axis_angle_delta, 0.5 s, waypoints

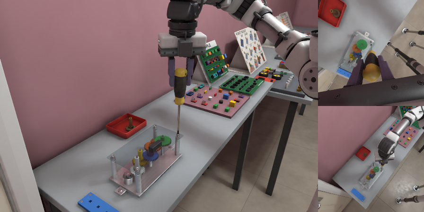R 472 297 1051, 2 -2 -100, -45 -89 1, 33. Base. Camera 12 692 1275, 73 -52 -44, -58 -82 1

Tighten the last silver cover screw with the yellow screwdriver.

position: 0.1 0.0 -0.2; rotation: 0.00 -0.01 -1.00 69.8; gripper: 2.4
